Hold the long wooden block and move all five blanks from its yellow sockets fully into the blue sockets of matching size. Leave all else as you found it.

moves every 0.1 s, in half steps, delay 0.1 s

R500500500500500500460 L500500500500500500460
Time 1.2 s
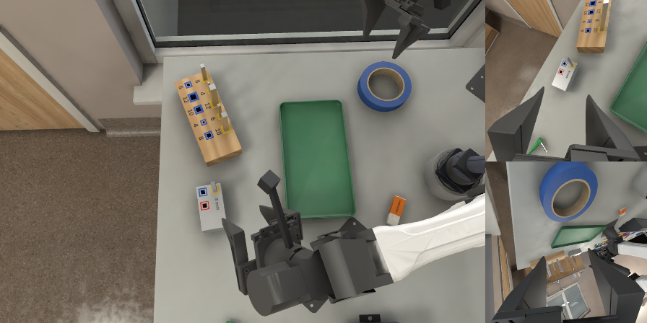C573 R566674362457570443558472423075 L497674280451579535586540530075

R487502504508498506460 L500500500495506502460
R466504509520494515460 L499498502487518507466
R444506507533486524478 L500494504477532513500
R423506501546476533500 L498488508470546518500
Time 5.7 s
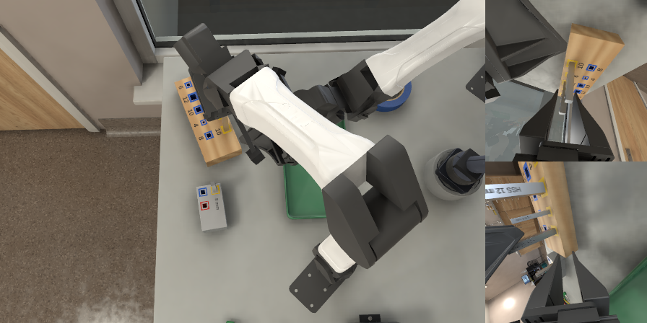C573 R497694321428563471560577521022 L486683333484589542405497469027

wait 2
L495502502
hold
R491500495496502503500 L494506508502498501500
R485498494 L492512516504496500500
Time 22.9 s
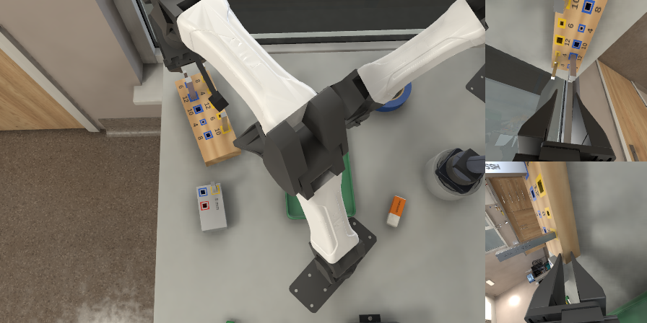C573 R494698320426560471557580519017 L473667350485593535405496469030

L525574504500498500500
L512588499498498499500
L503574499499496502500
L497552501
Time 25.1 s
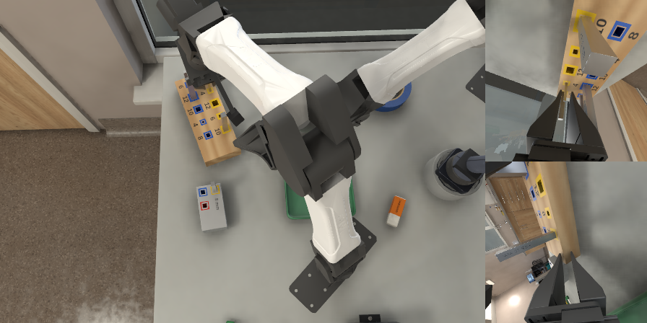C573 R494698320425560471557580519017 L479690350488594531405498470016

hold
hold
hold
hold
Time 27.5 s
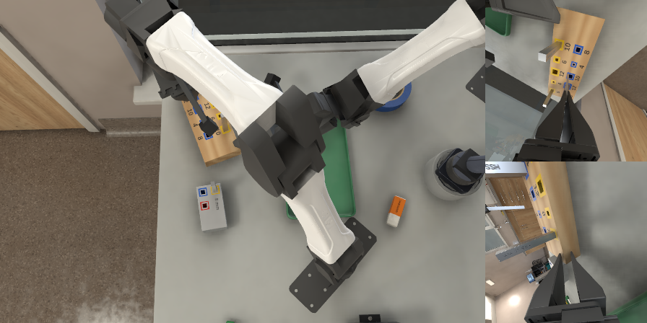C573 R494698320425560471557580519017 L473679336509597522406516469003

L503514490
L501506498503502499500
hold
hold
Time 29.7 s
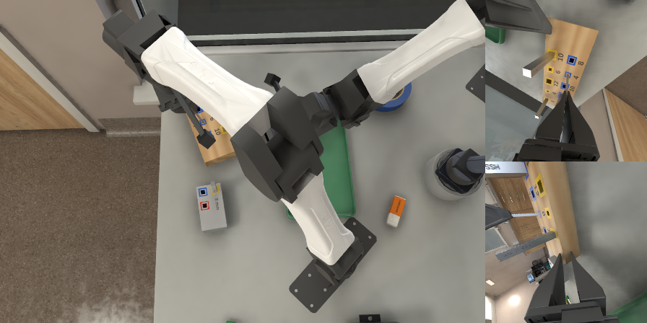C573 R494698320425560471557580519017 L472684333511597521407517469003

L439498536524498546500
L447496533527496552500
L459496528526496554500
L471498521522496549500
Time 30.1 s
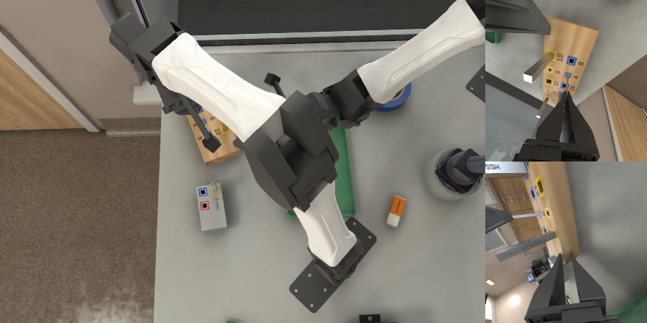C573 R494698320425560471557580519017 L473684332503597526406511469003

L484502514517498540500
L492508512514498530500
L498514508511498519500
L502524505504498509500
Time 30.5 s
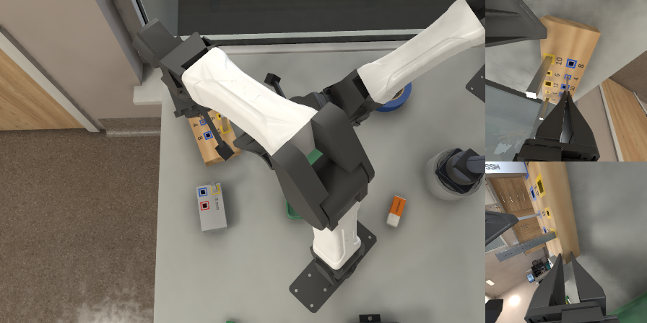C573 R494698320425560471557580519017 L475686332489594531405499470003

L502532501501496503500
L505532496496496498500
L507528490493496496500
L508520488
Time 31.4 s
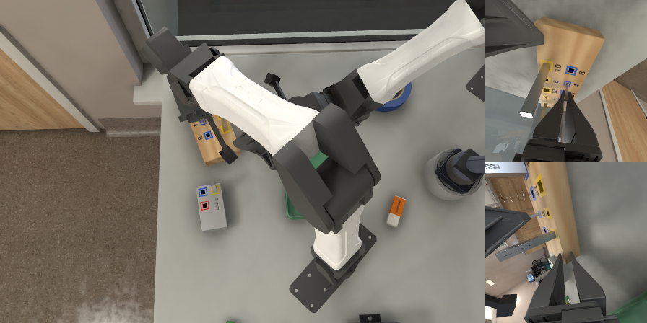C573 R493698320425560471557580519017 L476690332488594531405498469015

L504492493496498498500
L512482486494498495500
L517468480492498494500
L517446480
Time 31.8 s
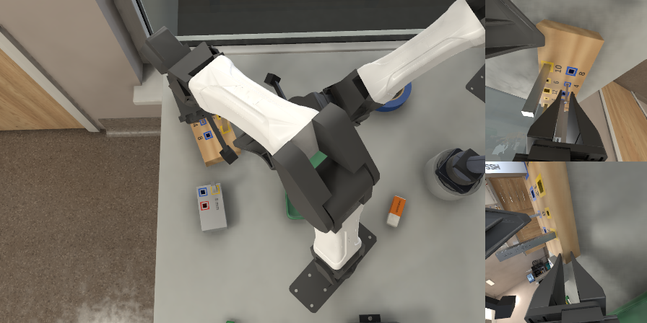C573 R493698320425560471557580519017 L476689332489595530405499469016

L516426481496498495500
L507402499505496503500
L507392513515494510500
L533416501520496513500
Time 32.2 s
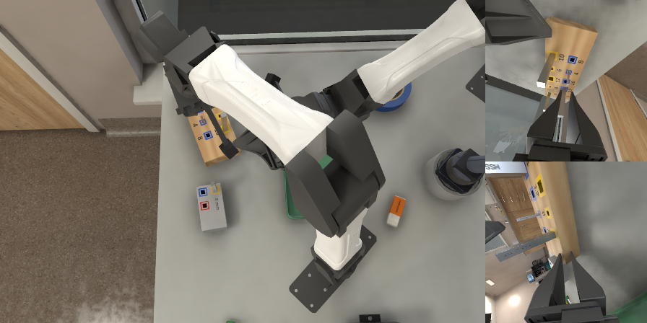C573 R493698320425560471557580519017 L476678332487594532405498469016

L561458482520498510512
L570514469512500504500
L555552472504500500500
L530562486501498498500
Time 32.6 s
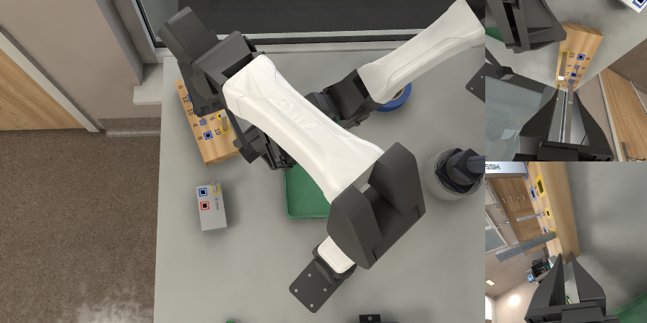C573 R493698320425560471557580519016 L485672328484591538405496469028

L511554497500498500500
L500532504
L494514508
hold
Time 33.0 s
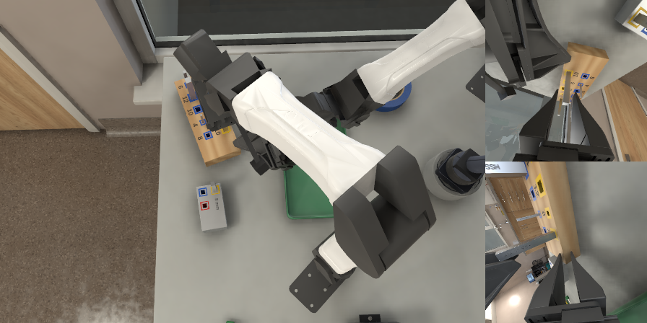C573 R493698320425560471557580519017 L489681326486592536405498469028

hold
hold
hold
L494508508
L491516513504500502500
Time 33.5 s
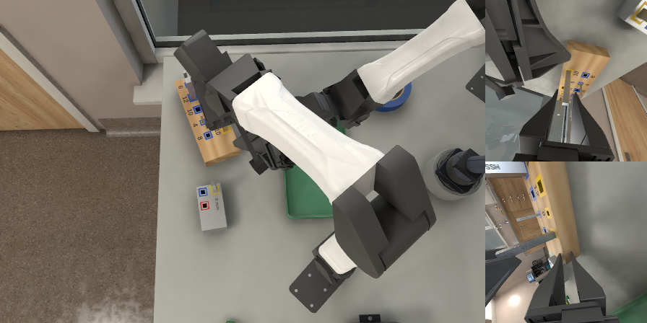C573 R493698320425560471557580519016 L488681326485592537405497469028

L490524515502500501500
L491524513500498500500
L494518512
hold
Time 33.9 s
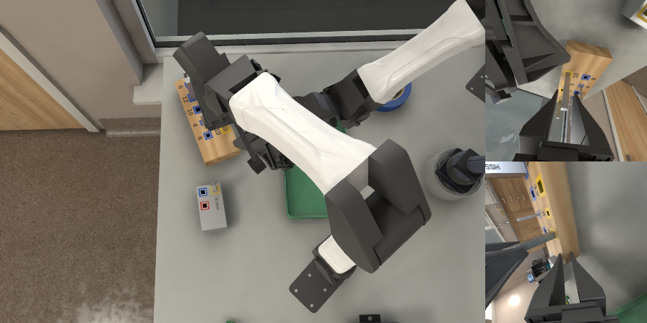C573 R493698320425560471557580519016 L487684328486592537405498470028

hold
hold
hold
L497502501502498501472
hold
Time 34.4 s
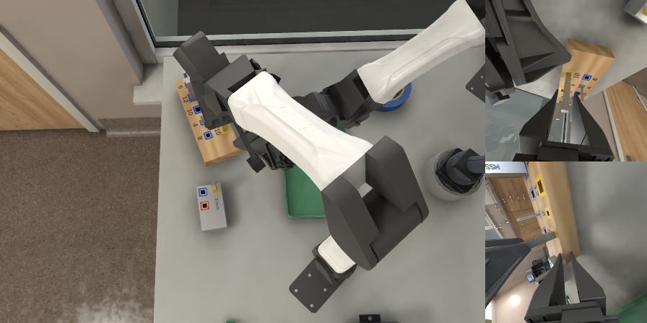C573 R493698320425560471557580519016 L487684328486592537405498469028

hold
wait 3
L507488495499498497500
L514474487498498495500
L516454486498500495500
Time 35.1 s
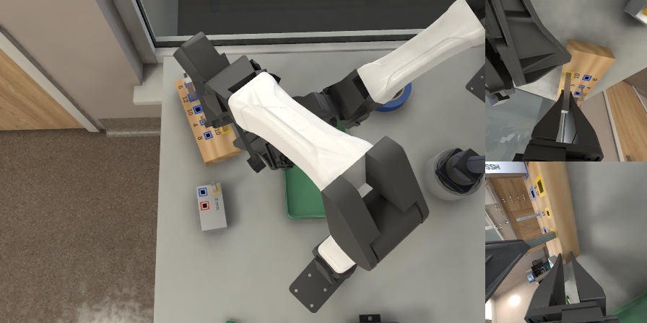C573 R493698320425560471557580519016 L487685328486592537405498469009

L514442489499500493500
L509452496493504487500
L501466503488506480500
L485482520484506474500
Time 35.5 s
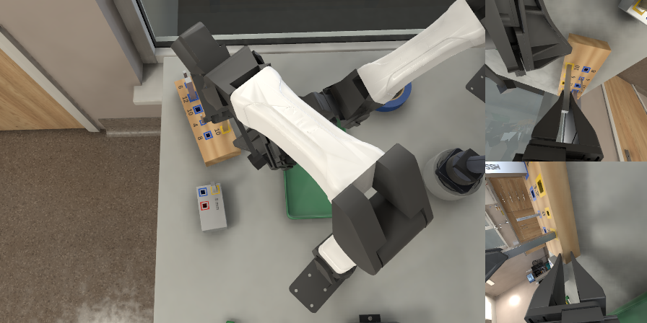C573 R493698320425560471557580519016 L487677328485591538405498469009

L468492531482504470500
L451494547485502472500
L443496554
L447500551495502484500
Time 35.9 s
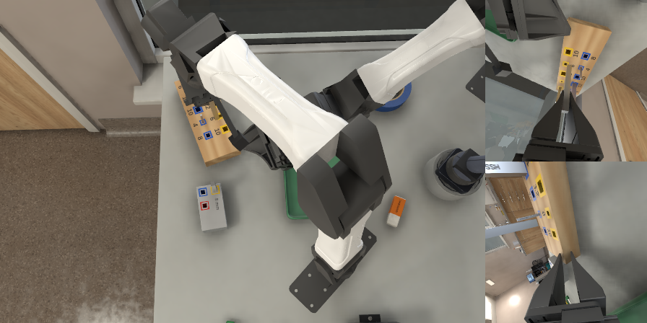C573 R493698320425560471557580519016 L480674335494594534405505469009

L454504541498502490500
L474508520
L489512503500502496500
L502510492
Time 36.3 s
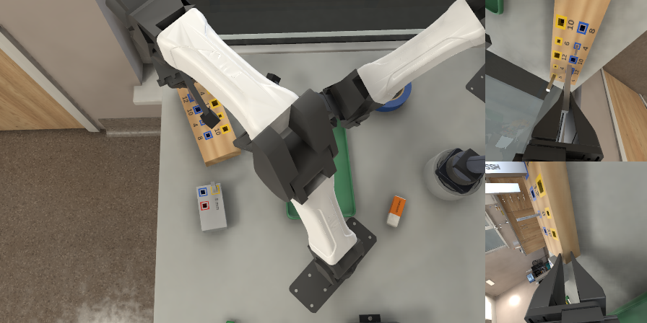C573 R493698320425560471557580519016 L470674343498594533405509469009

L505508491500502496500
L502502496
hold
L501496503
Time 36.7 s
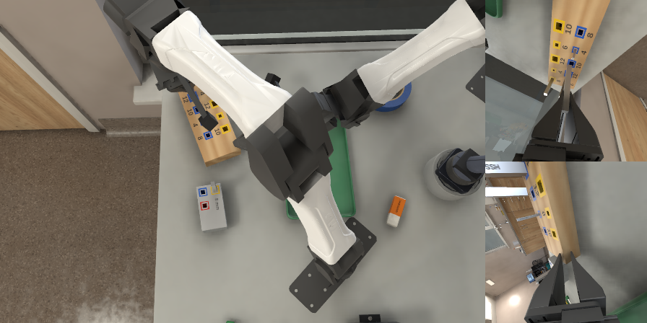C573 R493698320425560471557580519016 L470676342500595532406510468009

hold
hold
L498498504
L496502500505502503500
L496506500
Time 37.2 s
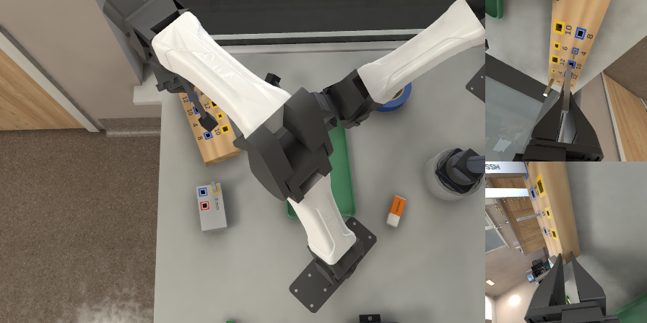C573 R493698320425560471557580519016 L470676341500595531406511468009

L495508502
L498510504504504502500
L497510505
L482508509504504506500
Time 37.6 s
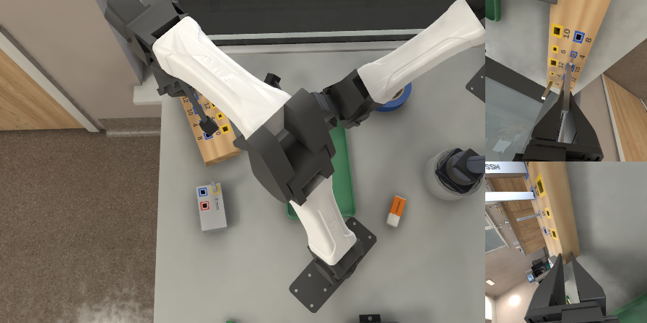C573 R493698320425560471557580519016 L470678340500595531406511468009

L465508516503504513500
L451504517504504518500
L445502519506504523500
L452504516
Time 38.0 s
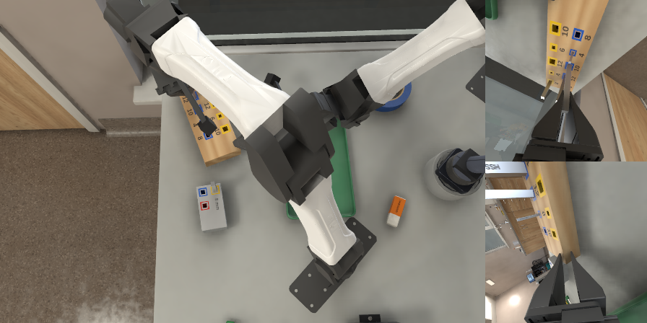C573 R493698320425560471557580519016 L469678341500595531406510469009

L459504515505504521500
hold
hold
L455496522512502529500
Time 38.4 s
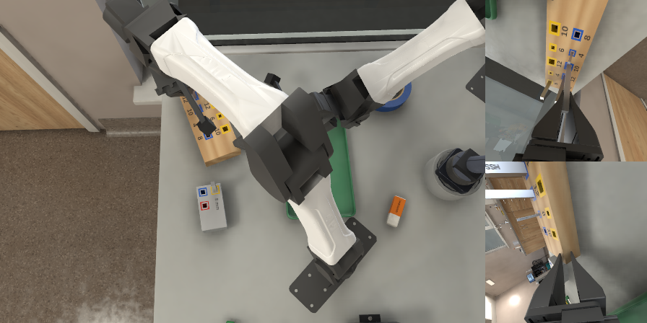C573 R493698320425560471557580519016 L469679341500595531406510469009

L453490525517498536500
L461490523518498539500
L470492518518496539500
L481496515
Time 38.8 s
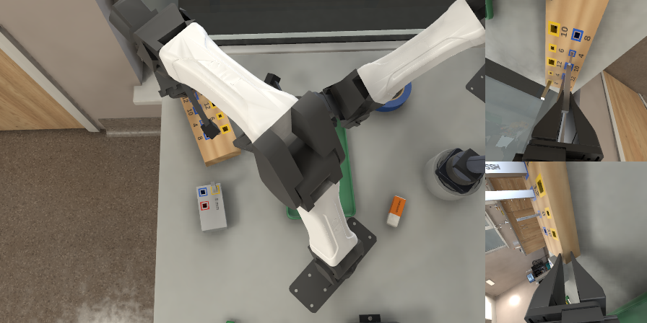C573 R493698320425560471557580519016 L470679340495594534405506469009

L490498511
L497504510511498519500
L501510507507498513500
L503520504504498506500
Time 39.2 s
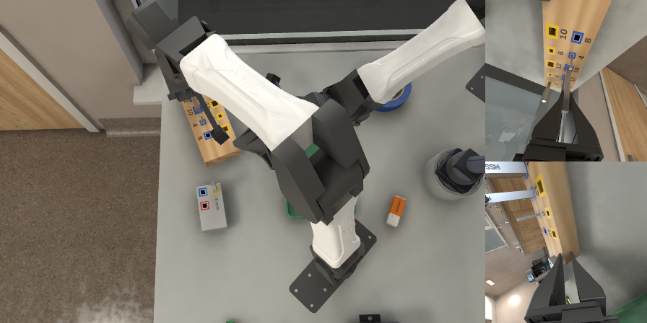C573 R493698320425560471557580519016 L472680340486592538405498469009

L503530499501498503500
L505530494496498498500
L508524488493498496500
L511516488
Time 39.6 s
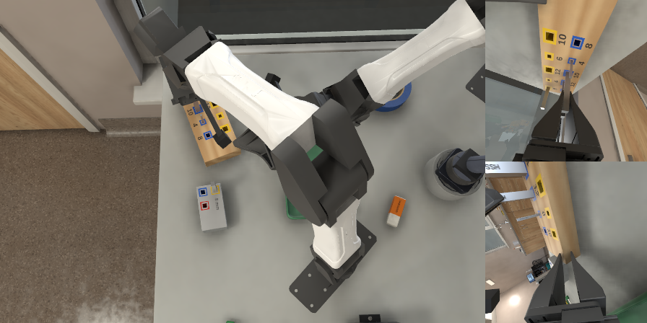C573 R493698320425560471557580519016 L472684340485591538405498469009

hold
L509512487494498495500
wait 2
L508502493496498495519
L505494496498498499500
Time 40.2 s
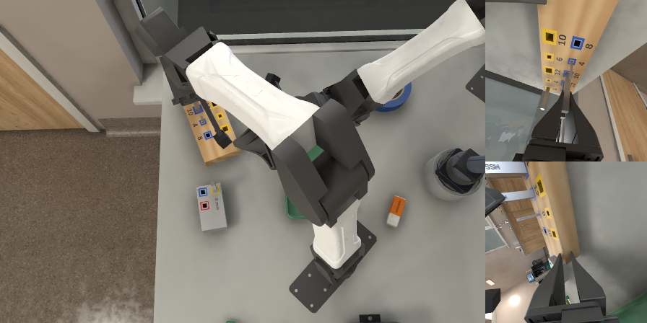C573 R493698320425560471557580519016 L472685340485591538405497469009

L507492495496498498500
L506492492497498496500
L513484484494498495500
L518472478490498493500
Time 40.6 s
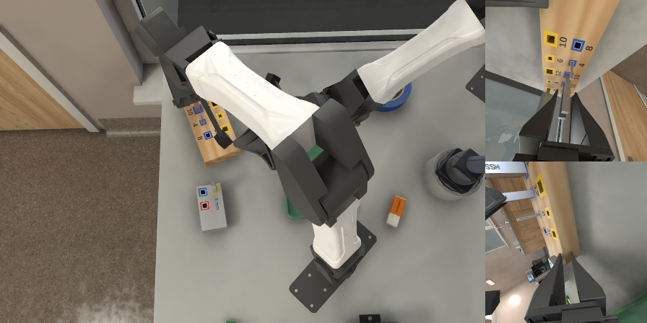C573 R493698320425560471557580519016 L473684339486592537405498469028

L520450474488496492500
L519434476487494491500
L519430489482492491500
L520438510478492491500
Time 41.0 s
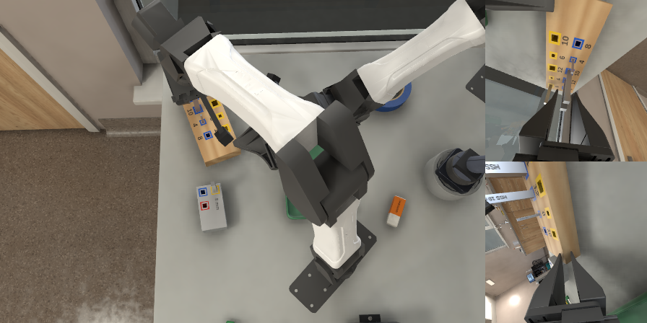C573 R493698320425560471557580519016 L474678338487593535405499469028

L522462549473496491500
L521484581473498491500
L514514595482500495500
L506542584489500499497
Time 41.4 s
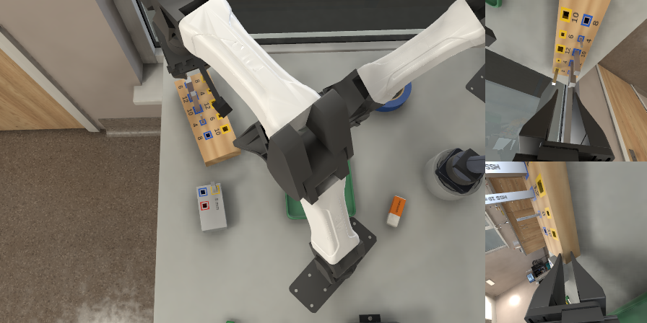C573 R493698320425560471557580519016 L473669349487594531405497469028

L510564541
L510576507490496497500
L512576486488496496500
L506556488494496499500
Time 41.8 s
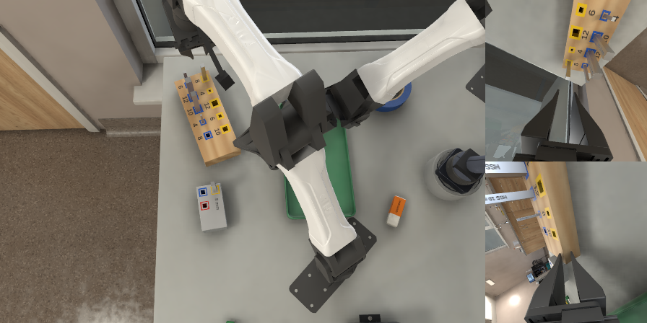C573 R493698320425560471557580519016 L475676358490596526404498470025

L497524501
L492510507504498505500
hold
hold
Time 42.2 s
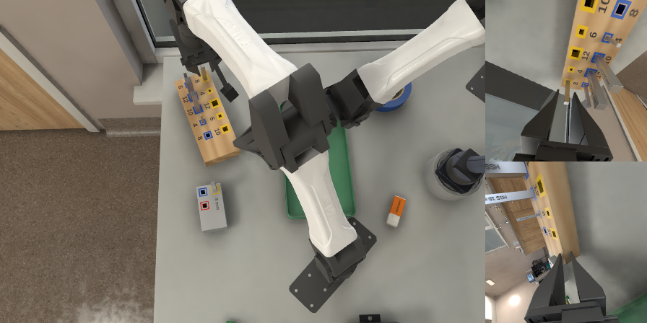C573 R493698320425560471557580519016 L477684356492597521405499470025

L495496506
hold
L495498504
L492508507
L487518511503500504500
L489526512501500503500
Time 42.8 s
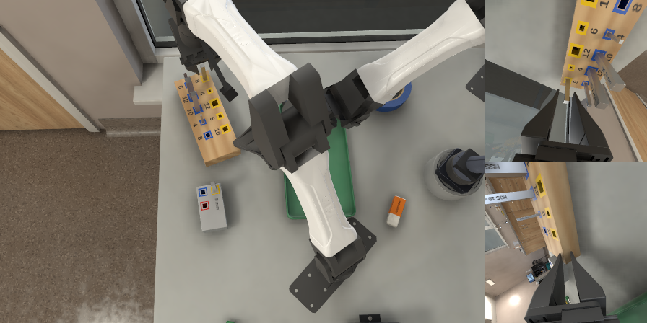C573 R493698320425560471557580519016 L476684356491597522405498470025

L490530511
L494524508
hold
hold
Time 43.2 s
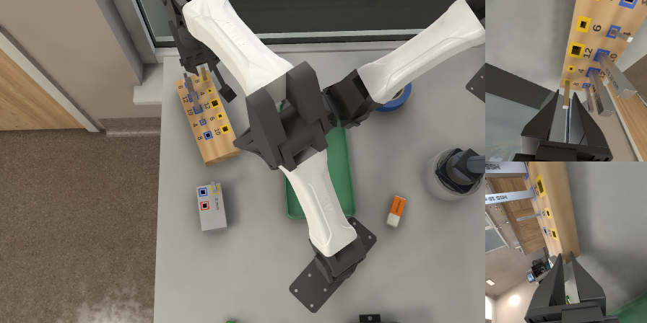C573 R493698320425560471557580519016 L476688357491597522405498470025

hold
hold
L495504502499500502475
hold
hold
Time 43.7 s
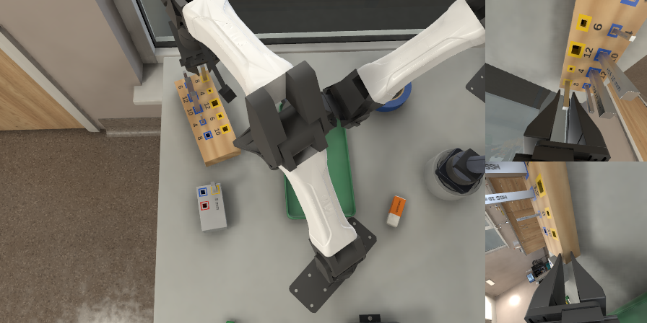C573 R493698320425560471557580519016 L476688358491597522405498470010

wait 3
L506488488496500500500
L513470480495500497500
L506456488498500499500
L502444496502500501500
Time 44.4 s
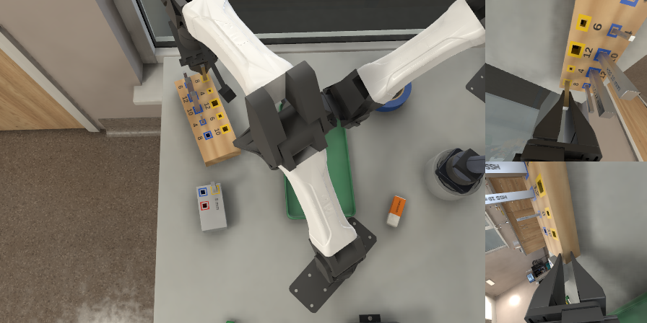C573 R493698320425560471557580519016 L476688358491597522405498470007

L518446491501502498500
L537454476501504494500
L544464441497506485500
L542474405490508477500
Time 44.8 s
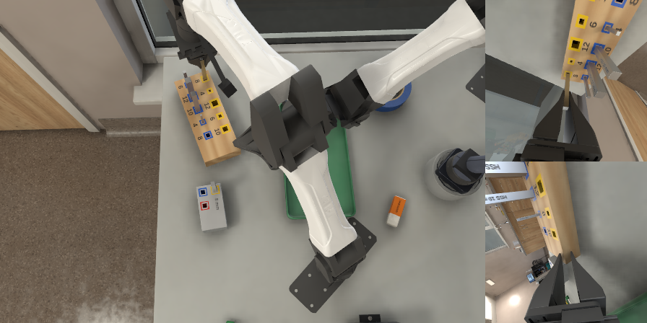C573 R493698320425560471557580519016 L477680357490597524405498470007

L535482381487508473500
L526488367485506472500
L518488374486506475500
L506490393490504479500
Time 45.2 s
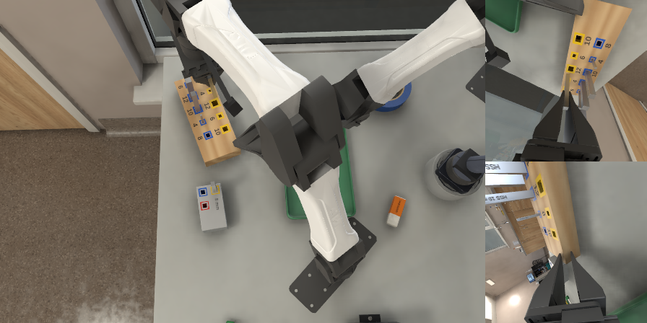C573 R493698320425560471557580519016 L481677342500598519405506471007

L486498427
L470508458500502491500
L472514481504502497500
L480516492
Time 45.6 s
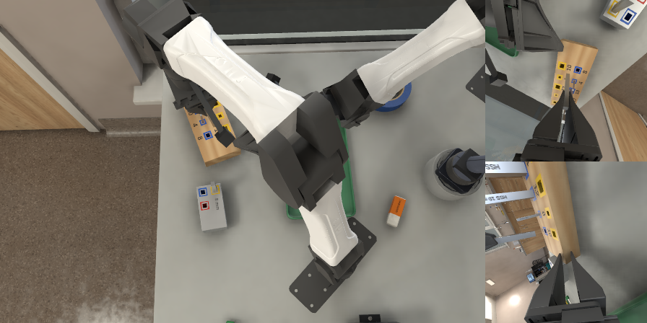C573 R493698320425560471557580519016 L480676328508599515406512469007

L490514497
L496512500
hold
hold
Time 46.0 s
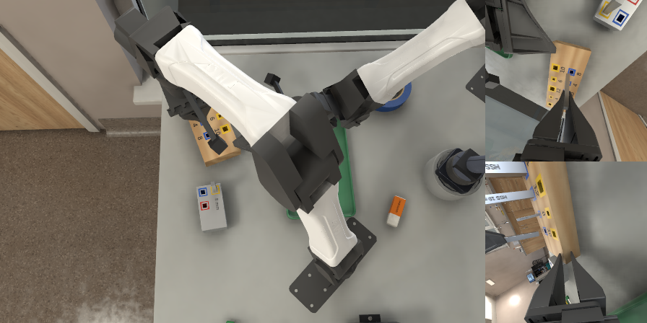C573 R493698320425560471557580519016 L477679326509599514406513469007

hold
hold
L495504502
L492510498
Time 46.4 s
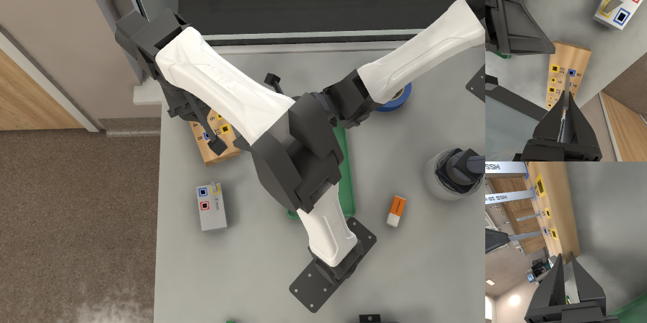C573 R493698320425560471557580519016 L477680326509599515406513470007

L490516497504502502500
L491516500
L495516502504502502500
L494514504
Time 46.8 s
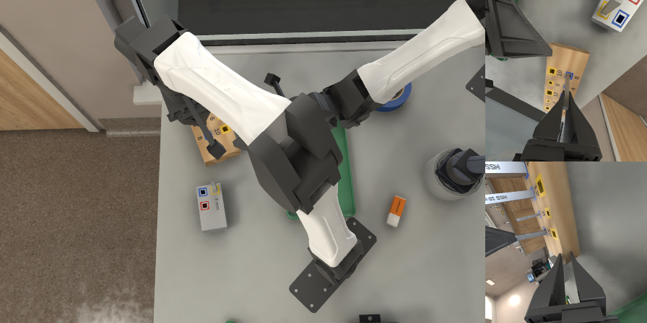C573 R493698320425560471557580519016 L477682325509599514406513469007

L481512511504504506500
L464512517505504512500
L451508522507506517500
L442508524509506522500
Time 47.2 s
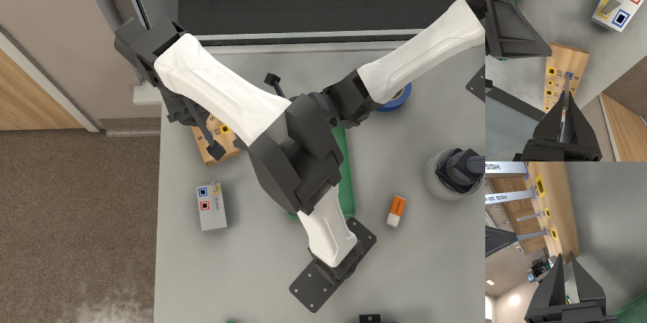C573 R493698320425560471557580519016 L476682325509599515406513469007

L447508524
L452508527
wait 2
L448502532517502529500
L446498535523498539500
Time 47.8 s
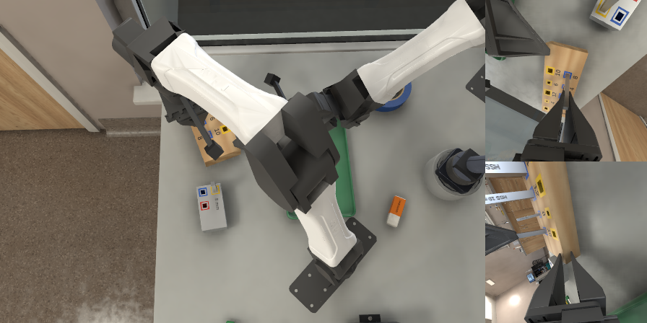C573 R493698320425560471557580519016 L475683325509599514406513470007

L455498531525498544500
L464498526523498543500
L474500520520498540500
L485500517
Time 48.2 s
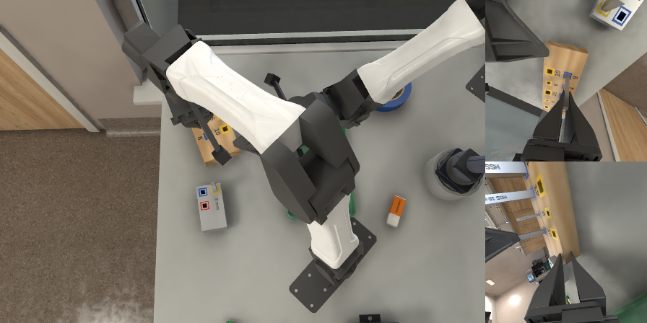C573 R493698320425560471557580519016 L477683325500598519405506470007

L491506513512498524500
L495514509510498516500
L497526505504496509500
L499534502501496503500
